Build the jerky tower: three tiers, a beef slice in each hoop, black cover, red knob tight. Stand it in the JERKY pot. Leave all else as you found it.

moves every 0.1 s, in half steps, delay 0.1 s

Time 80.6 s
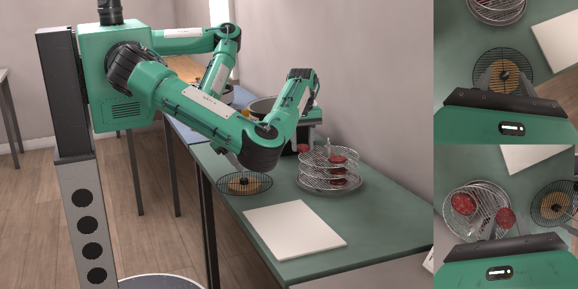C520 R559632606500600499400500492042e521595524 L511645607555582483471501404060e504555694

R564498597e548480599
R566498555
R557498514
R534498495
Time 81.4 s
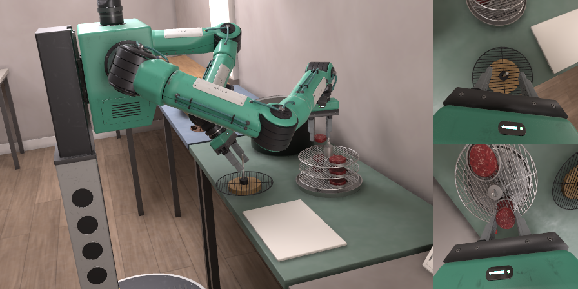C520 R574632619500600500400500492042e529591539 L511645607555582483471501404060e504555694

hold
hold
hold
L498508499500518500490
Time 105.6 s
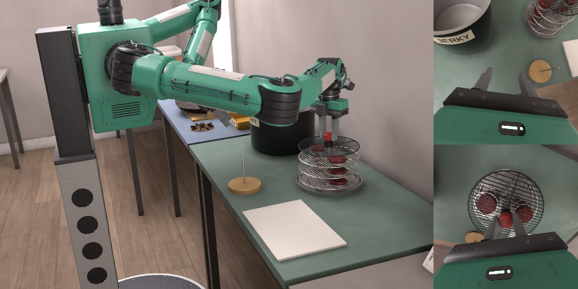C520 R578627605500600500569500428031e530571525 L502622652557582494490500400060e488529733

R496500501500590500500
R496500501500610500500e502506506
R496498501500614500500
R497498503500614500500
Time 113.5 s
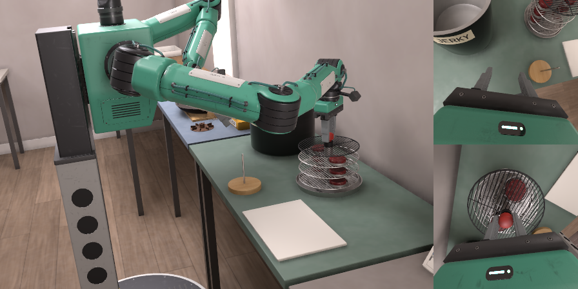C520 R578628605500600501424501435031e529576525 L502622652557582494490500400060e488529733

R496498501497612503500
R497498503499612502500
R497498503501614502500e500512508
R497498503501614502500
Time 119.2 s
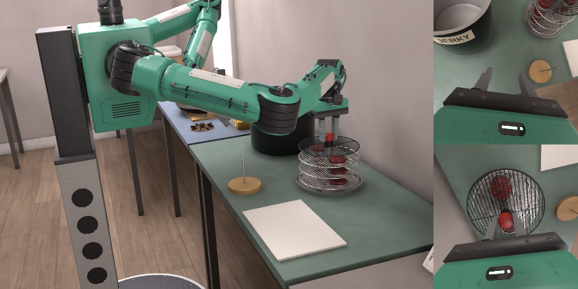C520 R578628605500600500403500477030e529577525 L502622652557582494490500400060e489529733

R496496499500610500500
R496496499500612500500e500512506
R496496499500612500500
R496496499500612500500
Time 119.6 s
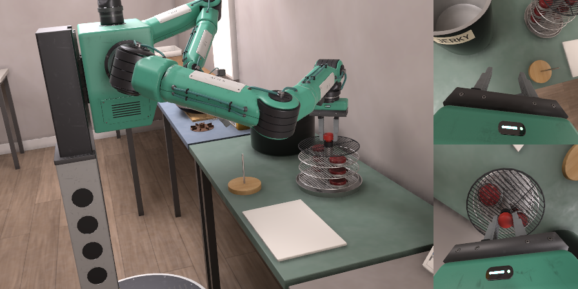C520 R578628605500600500415500553030e528580526 L502622653557582494490500400060e488529733

R496496499500612500500
R496496501500612500500e500510508
R494496502500612500500
R494496502500612500500
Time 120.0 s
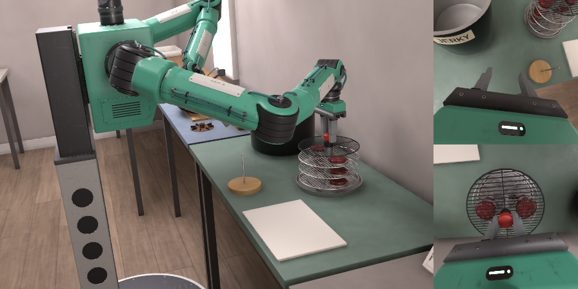C520 R578628605500600500481500598030e528583526 L502622652557582494490500400060e489529733

R494496502500612500500
R496496501500606500500
R496498501500478500500
hold
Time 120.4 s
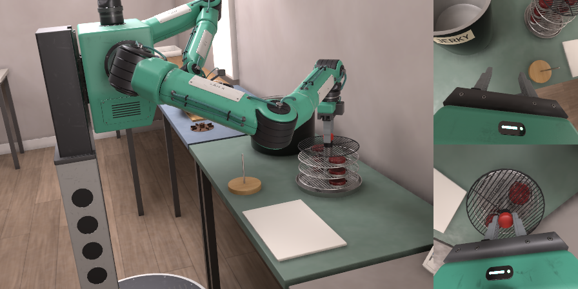C520 R578628605500600500549500587030e527586527 L502622652557582494490500400060e489529733

hold
hold
hold
R496498501500502500500
R496502501500520500500
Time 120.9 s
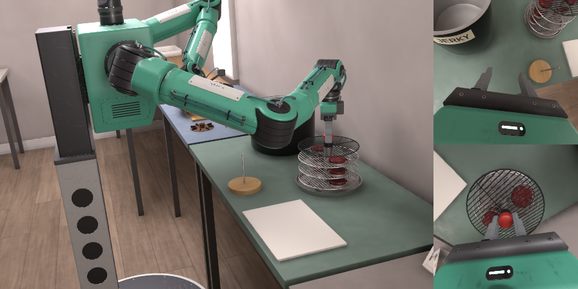C520 R578628605500600500522500598030e527585527 L502622652557582494490500400060e488529733

R496506501500542500500
R496508501500554500500
R497510503500554500500
R497508503500554500500
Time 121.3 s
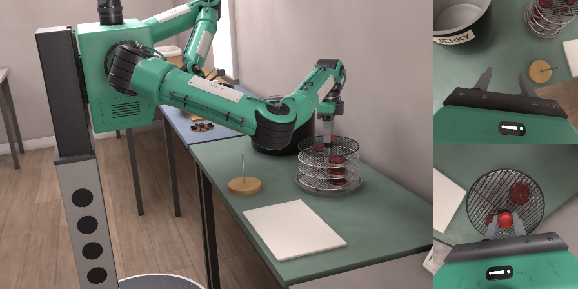C520 R578628605500600500548500588030e527587528 L502622652557582494490500400060e489529733

R497508503500556500500
R497508503500556500500
R497508503500552500500
R499508502500536500500
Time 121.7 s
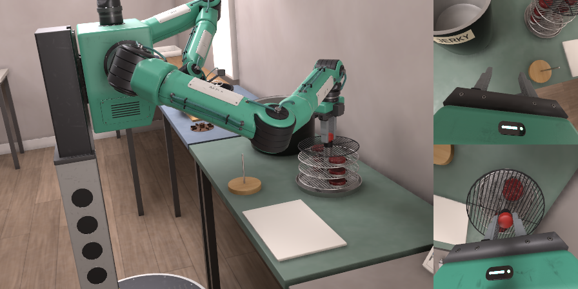C520 R578628605500600500576500565031e526589529 L502622652557582494490500400060e488529733

hold
hold
R498496501500500500500
R498488501500502500500
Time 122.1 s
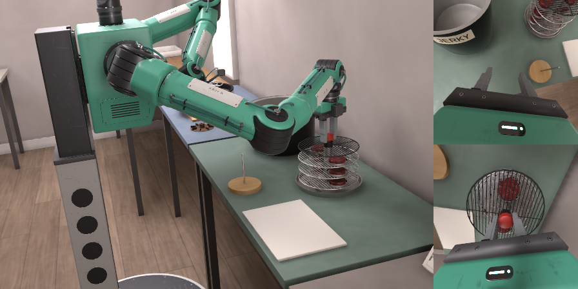C520 R578628605500600500582500557030e526590529 L502622652557582494490500400060e488529733

R499476502
R496456509
R492434519e521462515
R488412534e531428515
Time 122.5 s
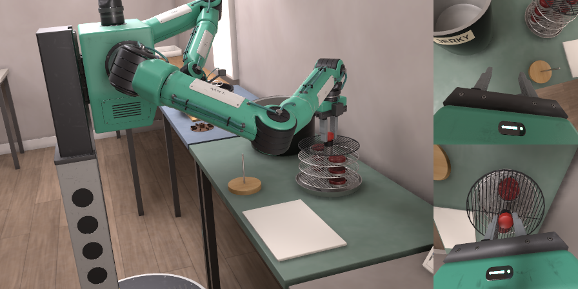C520 R578625606499600500582501557030e528587530 L503622652557582494490500400060e488529733

R486392541e532420521
R487388545e531412525
R487396547e527408526
R487400547e525406531
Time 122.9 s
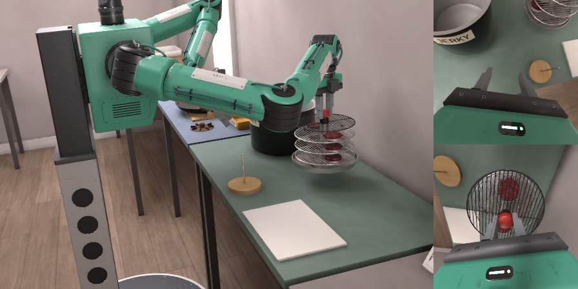C520 R576608613500600500582500557030e533574533 L502622653557582494490500400060e489529733

R485400545e519412532
R485400545e515414535
R484404552e514420546 Le497500505
R481416563e510422555
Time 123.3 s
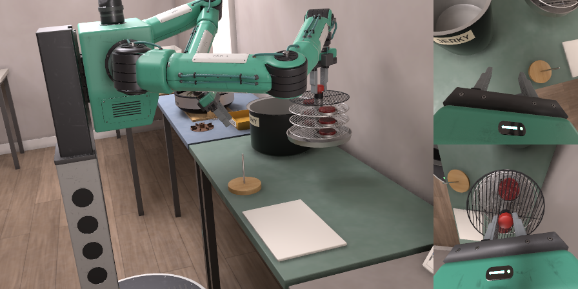C520 R573588623499600500582501557030e537552541 L502622652557582494490500400060e489529733

R478430576e509438566
R475452587e510464578
R474472591e507482583
R473484594e504488588
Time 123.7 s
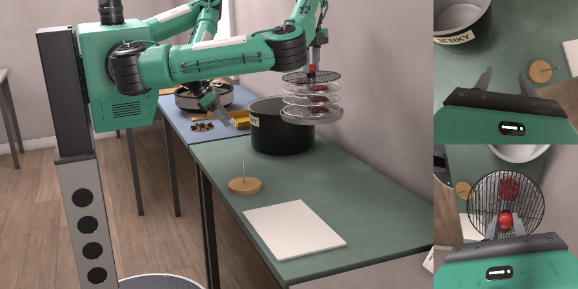C520 R569578640500600500582500557030e539543556 L502622653557582494490500400060e489529733

R473486594e500492589
R471484594e497490592
R470486592e493492591
R472488592e488492596
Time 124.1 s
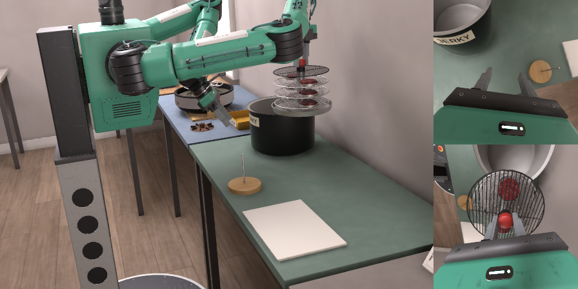C520 R564578660500600500582500557030e538542574 L502622653557582494490500400060e489529733

R473488594e482490598
R472488592e478490597
R472486592e472490598
R472486590e466490602
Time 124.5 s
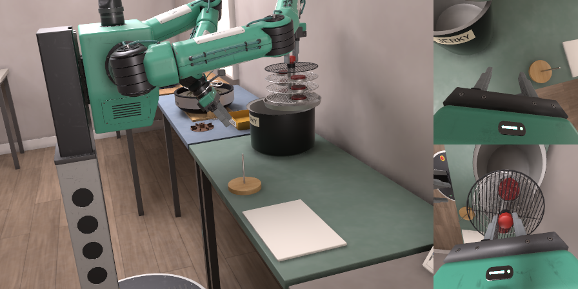C520 R559578680500600500582500557030e534540594 L502622653557582494490500400060e488529733

R473488586e461492597
R477488570e462492584
R484488550e468494560
R491486523e479494539
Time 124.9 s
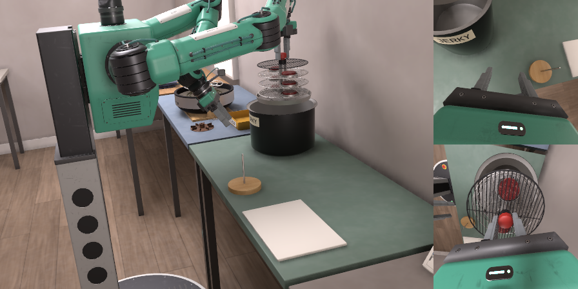C520 R554578697500600500582500557030e527539610 L502622653557582494490500400060e489529733

Re489494515
R498488492
hold
hold
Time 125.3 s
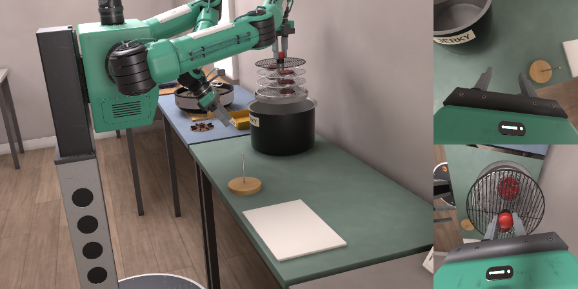C520 R554578699500600500582500557030e526539611 L502622653557582494490500400060e489529733

hold
hold
hold
R497486490
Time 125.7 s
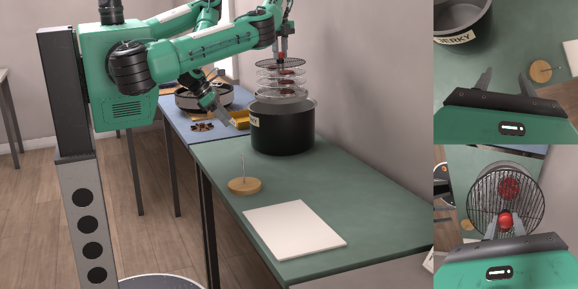C520 R554578700500600500582500557030e526539611 L502622653557582494490500400060e489529733

hold
hold
hold
R495510495
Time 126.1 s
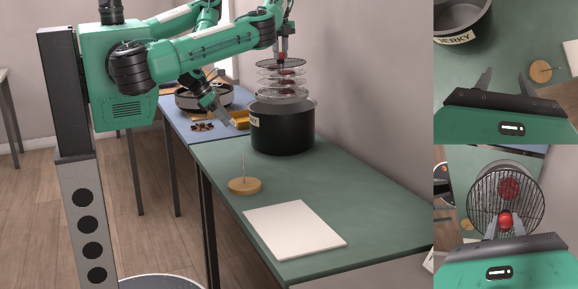C520 R554578699500600500582500557030e527539611 L502622653557582494490500400060e489529733

R495536495
R496560493e506532498
R496564493e505532497
R494568493
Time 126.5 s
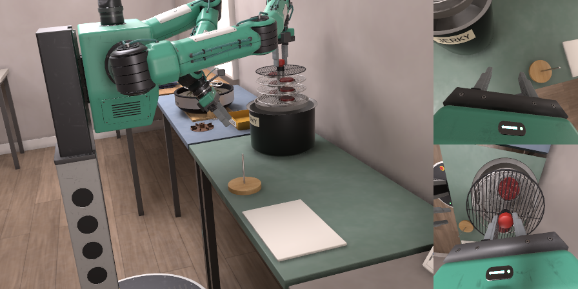C520 R554587699500600500582500557030e528544609 L502622653557582494490500400060e488529733

R494568493
R494572493
R495570495
R495570495e497542503
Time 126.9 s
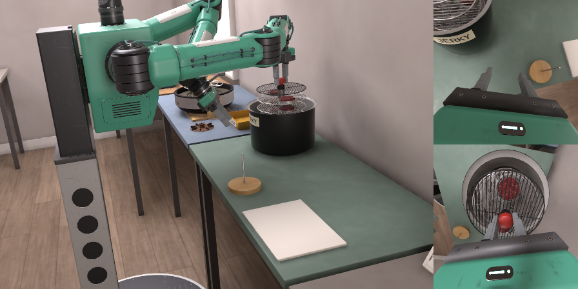C520 R553607698500600500582500557030e529556607 L502622653557582494490500400060e489529733

R495566495e495540505
R496554493e495534505
R495538495e494526510
R495522495e496512509
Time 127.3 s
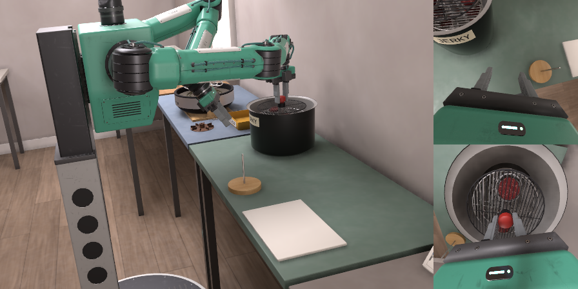C520 R553623698500600500582500557030e529564607 L502622653557582494490500400060e489529733

R497508497e496506509
R497502497500502500500e496506507
R497500497e496506509
R497496497e496506509
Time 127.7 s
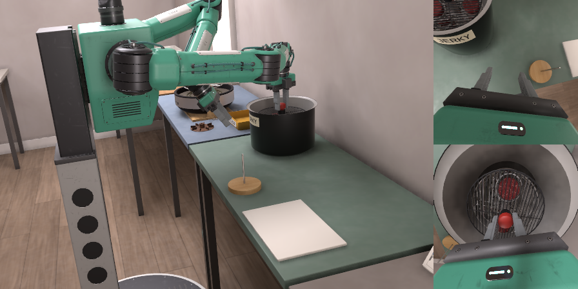C520 R553627698500600500583500556030e528565607 L502622653557582494490500400060e489529733

Re497502505
hold
hold
R497488497
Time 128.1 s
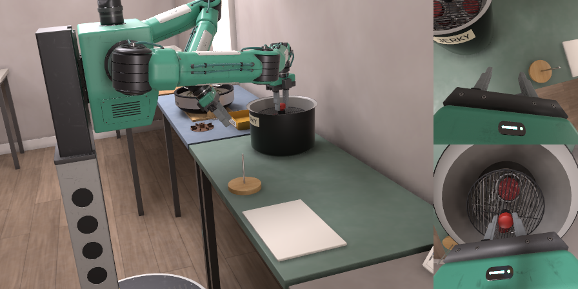C520 R553627698500600500583500556030e528565608 L502622653557582494490500400060e489529733

hold
hold
hold
R497486497
hold
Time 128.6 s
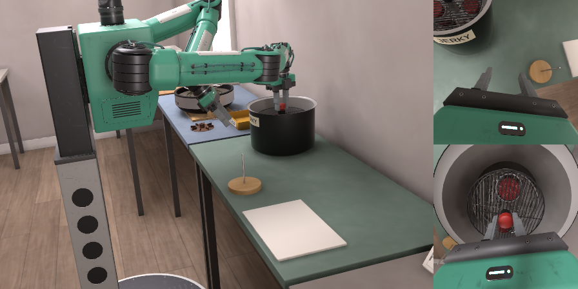C520 R553627698500600500583500556030e529566607 L502622653557582494490500400060e488529733

hold
hold
R497486497500500500520
R497496497
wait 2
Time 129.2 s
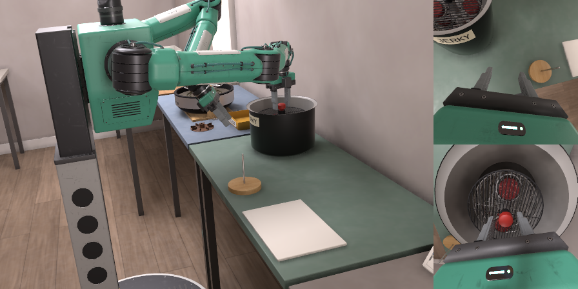C520 R552626698500600500583500556050e528565607 L502622653557582494490500400060e489529733

hold
R497492497
R497474497
R494444491
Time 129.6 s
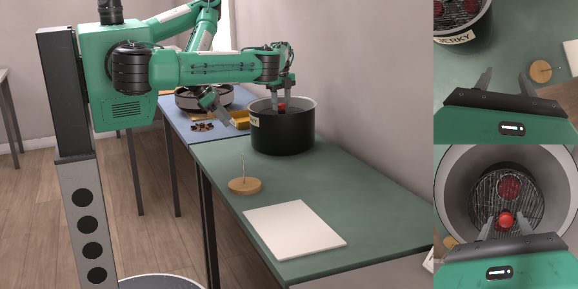C520 R553625698500600500583500556050e529565607 L502622653557582494490500400060e489529733

R485418483
R473406468e520456464
R460412450e525454444
R451420440
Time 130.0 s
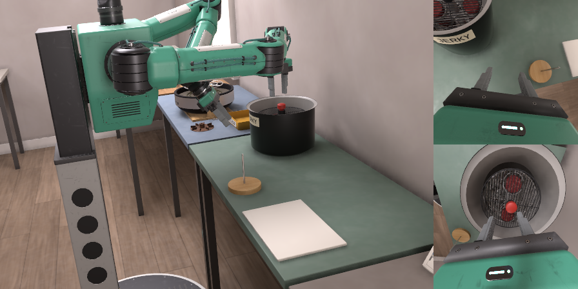C520 R548607692500600500583500556050e533556599 L502622653557582494490500400060e489529733

R449430439
R456444449
R468462463499498502500
R482478478
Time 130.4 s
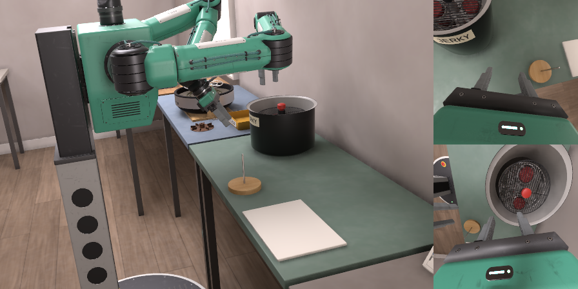C520 R539596681500600500582500557050e536551589 L502622653557582494490500400060e488529733

hold
hold
R498498499500500500500
hold
R498498499
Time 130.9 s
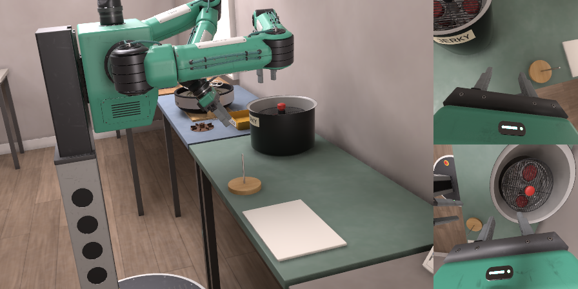C520 R538595680500600500582500557050e537550588 L502622653557582494490500400060e489529733

hold
hold
hold
hold
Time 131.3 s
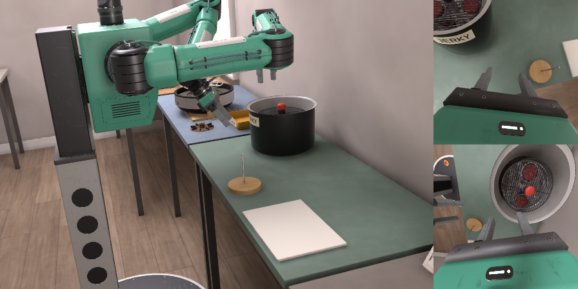C520 R538595680500600500582500557050e536550588 L502622653557582494490500400060e489529733

hold
hold
hold
hold
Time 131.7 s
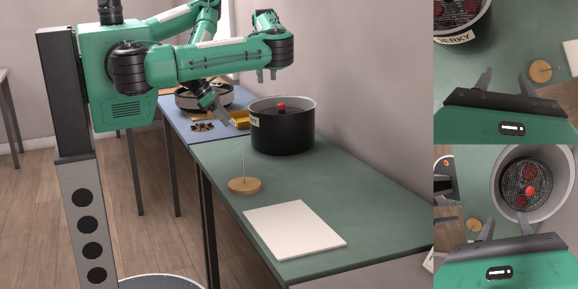C520 R538595680500600500582500557050e536550588 L502622653557582494490500400060e489529733

done
